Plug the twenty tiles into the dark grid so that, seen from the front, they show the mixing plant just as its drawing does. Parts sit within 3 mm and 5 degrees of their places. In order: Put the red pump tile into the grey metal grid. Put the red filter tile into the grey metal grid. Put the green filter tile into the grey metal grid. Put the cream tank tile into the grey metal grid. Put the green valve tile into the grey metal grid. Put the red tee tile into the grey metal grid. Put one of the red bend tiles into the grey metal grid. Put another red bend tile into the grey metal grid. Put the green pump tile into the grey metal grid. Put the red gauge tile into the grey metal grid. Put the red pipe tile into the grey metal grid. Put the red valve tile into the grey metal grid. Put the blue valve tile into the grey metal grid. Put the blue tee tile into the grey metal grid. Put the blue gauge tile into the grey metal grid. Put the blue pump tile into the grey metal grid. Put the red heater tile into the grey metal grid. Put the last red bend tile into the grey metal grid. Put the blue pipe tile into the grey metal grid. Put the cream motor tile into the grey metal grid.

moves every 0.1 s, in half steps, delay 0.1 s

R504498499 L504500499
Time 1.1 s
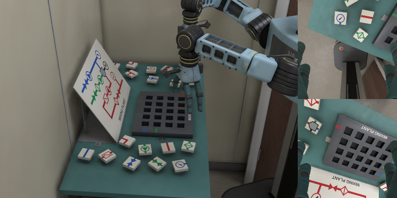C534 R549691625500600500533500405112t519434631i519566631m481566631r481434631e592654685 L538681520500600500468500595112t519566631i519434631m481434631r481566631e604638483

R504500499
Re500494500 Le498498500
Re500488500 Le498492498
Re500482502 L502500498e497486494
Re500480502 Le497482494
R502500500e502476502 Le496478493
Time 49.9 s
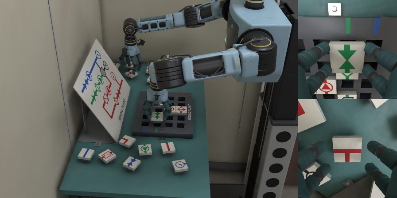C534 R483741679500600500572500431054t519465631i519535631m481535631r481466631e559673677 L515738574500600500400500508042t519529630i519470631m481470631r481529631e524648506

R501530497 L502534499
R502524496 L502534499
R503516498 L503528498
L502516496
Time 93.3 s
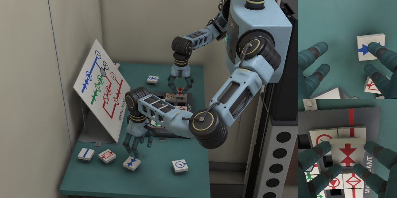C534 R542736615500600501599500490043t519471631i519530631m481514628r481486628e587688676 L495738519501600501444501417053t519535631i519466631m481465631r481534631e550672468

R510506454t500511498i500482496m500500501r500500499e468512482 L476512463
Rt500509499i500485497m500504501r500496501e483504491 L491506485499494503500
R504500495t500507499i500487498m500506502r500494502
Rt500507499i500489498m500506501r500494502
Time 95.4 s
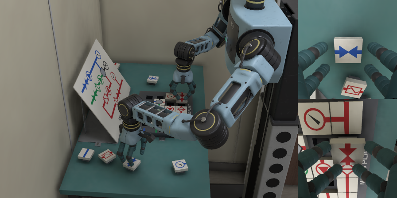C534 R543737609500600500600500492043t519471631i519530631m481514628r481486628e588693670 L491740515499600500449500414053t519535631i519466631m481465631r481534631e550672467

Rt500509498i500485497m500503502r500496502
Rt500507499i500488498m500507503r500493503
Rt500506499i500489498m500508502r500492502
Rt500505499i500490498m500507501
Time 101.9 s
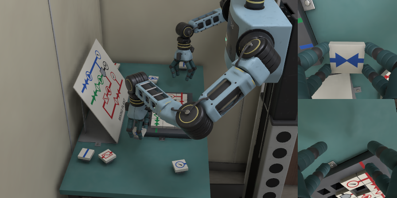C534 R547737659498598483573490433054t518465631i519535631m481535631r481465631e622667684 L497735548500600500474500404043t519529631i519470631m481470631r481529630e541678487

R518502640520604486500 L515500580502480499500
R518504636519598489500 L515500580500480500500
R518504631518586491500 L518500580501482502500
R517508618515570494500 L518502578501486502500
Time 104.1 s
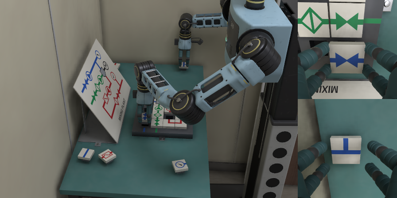C534 R551744700501600503490503401054t518465631i519535631m481535631r481465631e623674679 L503741575500600500492500400043t519529631i519470631m481470631r481529630e539682507

R503522501 L502530499
R502512499 L502528496
hold
L504504495
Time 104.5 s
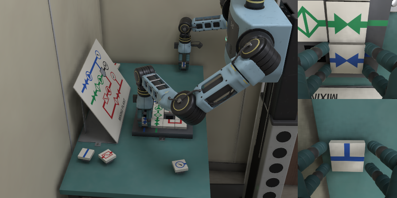C534 R551748701501600504490505401054t518465631i519535631m481535631r481465631e623675679 L502746575500600500492500400042t519529630i519470631m481470631r481528630e540683508

hold
hold
R502500499t500505500i500495500m500495500r500505500 Lt500493498i500513497m500513497r500488497
R502496496 L504498495t500499500i500499500m500499500r500499500
R501478495t500505500i500495500m500495500r500505500 Lt500502500i500498500m500498500r500502500
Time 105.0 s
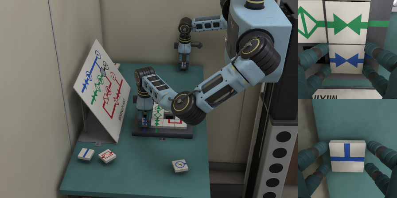C534 R551748701501600505490505401050t518467631i519534631m481533631r481467631e623675679 L502746575500600500492500400043t519529630i519469631m481469631r481529630e540683508

R496456486t500505500i500495500m500495500r500505500 L504494495t500504500i500496500m500497500r500504500
R481440460t500502499r500504499 L506478494t500504500m500498500r500504500
R466436427t500508498i500486497m500486497r500514497 L510462485m500498500
R448450393498500501500t500514496i500477493m500477493r500523493 L526456457i500498500r500502500
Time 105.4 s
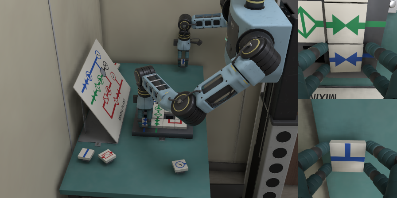C534 R549741697501600505490505401045t518470631i519531631m481531631r481469631e624674679 L503744574500600500493500400051t519533630i519466631m481465631r481532630e540683507

R436468368t500516496i500474492m500474492r500526492 L539460425500498500500m500499500
R428484355496500500500 L553472401500494500500t500501500r500502500
R426492348 L559484388499490498500
R427496350496498500500 L564492385499486498500t500502500i500501500
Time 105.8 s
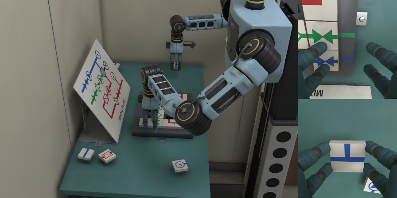C534 R538736675501600504490504401043t518471630i519530631m481530631r481471631e616676682 L509738562499600500495500400053t519534631i519465631m481465631r481534630e542683495

R427496350496498500500 L564496385499482498500
R426496351e382550470 L566498384499480498500
R423498348494498501500e374544461 L565500382499480498500
R423498348e369530457 L565500382499478498500
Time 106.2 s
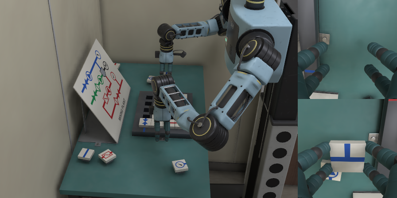C534 R525735650501600503491503400043t518471630i519530631m481530631r481471631e597683680 L520737542499600500505500400054t519535630i519465631m481465631r481534630e552682475

R424498349e370520449 L563502383499480498500
R430498358e380516439 L563502386499482498500
R437500370497500502500e395512432 L559506393499484498500
R449502395e417504442 L552510411499488498500
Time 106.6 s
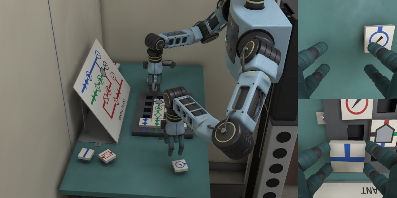C534 R511736622501600502491502400043t518471630i519530631m481530631r481471631e570689668 L531738520499600500518501402054t519535630i519465631m481465631r481534630e569670454

R463506422 L539516433
R478506455 L523512461499496498500
hold
hold
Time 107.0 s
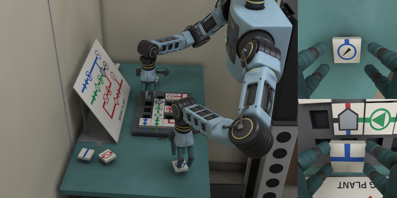C534 R506736612501600501491501400043t518471630i519530631m481530631r481471631e563689663 L536740511500600500521500402054t519535630i519465631m481465631r481534630e575663449

hold
R503498501498498501500
L503500501
hold
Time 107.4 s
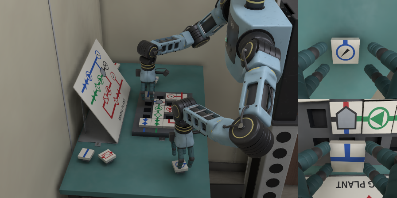C534 R505736612500600500492500400043t518471630i519530631m481530631r481471631e562689662 L536740511500600500521500402054t519535630i519465631m481465631r481534630e575663449

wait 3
R500500504
L502498503
hold
hold
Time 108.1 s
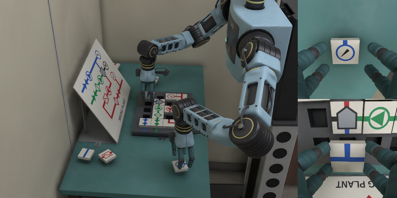C534 R505736612500600500492500400043t518471630i519530631m481530631r481471631e563689662 L536740511500600500521500402054t519535630i519465631m481465631r481534630e575663449

hold
hold
Re510518482 L502500499
R502498499e522534463
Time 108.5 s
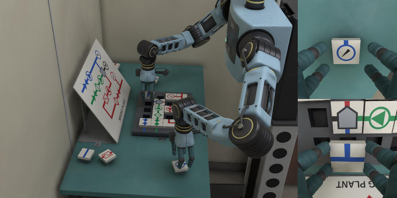C534 R505736612500600500492500400043t518471630i519530631m481530631r481471631e563689663 L536740511500600500521500402054t519535630i519465631m481465631r481534630e575663449

Re531544447
Re532542444
hold
hold
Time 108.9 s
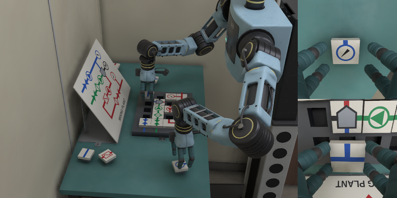C534 R505736612500600499492499400043t518471630i519530631m481530631r481471631e567695655 L536740511500600500521500402054t519535630i519465631m481465631r481534630e575663449

R504500502
hold
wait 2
R502508499503500501500
R502518499507500500500
